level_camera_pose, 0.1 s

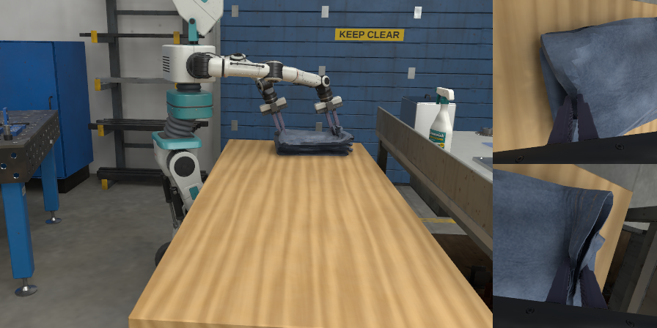R 452 423 2231, 33 94 1, 94 -33 1, 17. L 186 431 2217, 36 93 1, 93 -36 1, 9. Base. Camera 517, 0 26 97, 100 -1 0
R613606808533594501594467501017 L546608804536593501593464501009 B500500500

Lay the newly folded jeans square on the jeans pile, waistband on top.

R614605808536593501593464501039 L545607804534594501594466501031
